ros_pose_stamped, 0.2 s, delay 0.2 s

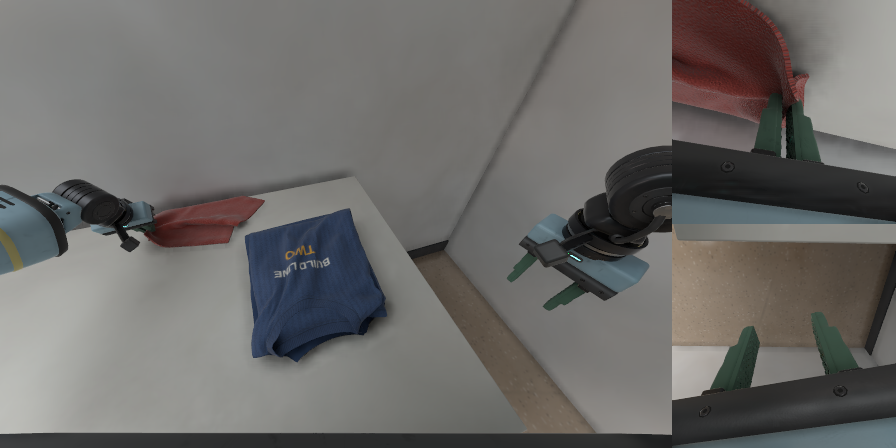R 387 -334 964, 0 1 -100, 84 53 0, 50. L 639 534 843, 47 20 -86, -40 92 0, 6. Base. Head 0 46. Camera 192 0 1318, 70 0 -72, 0 -100 0
right_pose: {position: {x: 0.3867, y: -0.3338, z: 0.9637}, orientation: {x: -0.482, y: -0.876, z: -0.003, w: 0.002}}
right_gripper: {position: 0.0502}
left_pose: {position: {x: 0.6387, y: 0.5345, z: 0.8432}, orientation: {x: -0.196, y: 0.944, z: 0.052, w: 0.259}}
left_gripper: {position: 0.0064}
base: {forward: 0.0000, left: 0.0000, turn_left: 0.000}
head: {pan: 0.001, tilt: 0.798}

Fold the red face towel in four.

right_pose: {position: {x: 0.3867, y: -0.3337, z: 0.9637}, orientation: {x: -0.482, y: -0.876, z: -0.003, w: 0.002}}
left_pose: {position: {x: 0.6388, y: 0.5344, z: 0.8433}, orientation: {x: -0.197, y: 0.944, z: 0.052, w: 0.259}}
left_gripper: {position: 0.0075}
base: {forward: -0.0063, left: 0.0096, turn_left: 0.011}
head: {pan: 0.001, tilt: 0.799}
